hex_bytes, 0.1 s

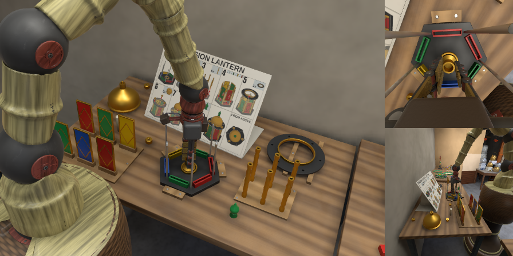R 27 870 870, -1 100 0, 8 0 -100, 26. Base. Camera 929, 3 65 76, 100 -4 0

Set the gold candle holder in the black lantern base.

800800800800800800AA2800800800
